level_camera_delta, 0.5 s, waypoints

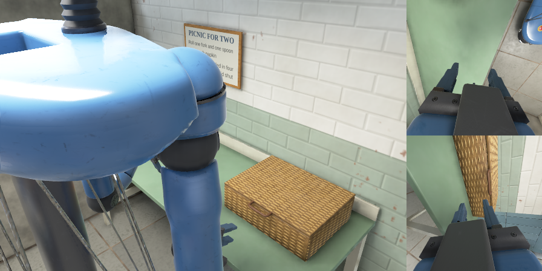R 72 829 824, 69 37 63, 27 -93 24, 40. L -172 730 1126, 25 94 24, -68 34 -65, 71. Base. Camera 1772, -1 47 88, 100 3 0

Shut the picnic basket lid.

done
